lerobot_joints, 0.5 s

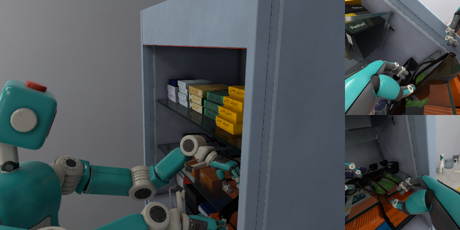R joints 91 -3 -90 63 -144 30 -46, 449 187 36, 15 92 -38, 99 -16 0, 14, tips 10 19 82, 16 43 83, 4 43 83, -7 26 44, -14 25 39. L joints 59 45 -5 77 61 -71 -15, 461 297 69, 49 -15 -86, -84 20 -51, 18, tips 10 -17 82, 16 -45 83, 4 -45 83, -6 -27 43, -14 -26 39. Torso joints 626. Camera 624 -417 435, -42 88 -23, 90 43 0
{"right_j1.pos": 90.7, "right_j2.pos": -3.5, "right_j3.pos": -90.1, "right_j4.pos": 62.9, "right_j5.pos": -143.8, "right_j6.pos": 29.6, "right_j7.pos": -46.3, "right_grip.pos": 23, "right_thumb_x.pos": 10.0, "right_thumb_y.pos": 18.9, "right_thumb_z.pos": 82.1, "right_index_x.pos": 15.5, "right_index_y.pos": 43.3, "right_index_z.pos": 82.7, "right_middle_x.pos": 4.2, "right_middle_y.pos": 43.3, "right_middle_z.pos": 82.7, "right_ring_x.pos": -6.7, "right_ring_y.pos": 26.1, "right_ring_z.pos": 43.9, "right_little_x.pos": -14.5, "right_little_y.pos": 25.3, "right_little_z.pos": 38.9, "left_j1.pos": 59.4, "left_j2.pos": 44.6, "left_j3.pos": -4.8, "left_j4.pos": 77.1, "left_j5.pos": 61.1, "left_j6.pos": -71.1, "left_j7.pos": -15.2, "left_grip.pos": 29, "left_thumb_x.pos": 10.3, "left_thumb_y.pos": -16.7, "left_thumb_z.pos": 82.5, "left_index_x.pos": 15.5, "left_index_y.pos": -45.1, "left_index_z.pos": 82.6, "left_middle_x.pos": 3.6, "left_middle_y.pos": -44.9, "left_middle_z.pos": 83.0, "left_ring_x.pos": -6.3, "left_ring_y.pos": -26.5, "left_ring_z.pos": 43.3, "left_little_x.pos": -14.3, "left_little_y.pos": -25.9, "left_little_z.pos": 39.3, "t1.pos": 626.0}

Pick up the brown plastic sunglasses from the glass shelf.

{"right_j1.pos": 90.7, "right_j2.pos": -3.5, "right_j3.pos": -90.1, "right_j4.pos": 62.8, "right_j5.pos": -143.7, "right_j6.pos": 29.5, "right_j7.pos": -46.4, "right_grip.pos": 23, "right_thumb_x.pos": 10.0, "right_thumb_y.pos": 19.0, "right_thumb_z.pos": 82.1, "right_index_x.pos": 16.0, "right_index_y.pos": 43.0, "right_index_z.pos": 83.2, "right_middle_x.pos": 4.2, "right_middle_y.pos": 43.9, "right_middle_z.pos": 82.9, "right_ring_x.pos": -6.7, "right_ring_y.pos": 26.1, "right_ring_z.pos": 44.0, "right_little_x.pos": -14.2, "right_little_y.pos": 25.3, "right_little_z.pos": 39.6, "left_j1.pos": 55.1, "left_j2.pos": 45.9, "left_j3.pos": 2.6, "left_j4.pos": 81.5, "left_j5.pos": 68.3, "left_j6.pos": -68.9, "left_j7.pos": -16.9, "left_grip.pos": 30, "left_thumb_x.pos": 10.3, "left_thumb_y.pos": -16.4, "left_thumb_z.pos": 82.5, "left_index_x.pos": 15.5, "left_index_y.pos": -45.5, "left_index_z.pos": 83.1, "left_middle_x.pos": 3.6, "left_middle_y.pos": -44.7, "left_middle_z.pos": 83.0, "left_ring_x.pos": -6.3, "left_ring_y.pos": -26.5, "left_ring_z.pos": 43.3, "left_little_x.pos": -13.8, "left_little_y.pos": -25.8, "left_little_z.pos": 38.5, "t1.pos": 626.0}
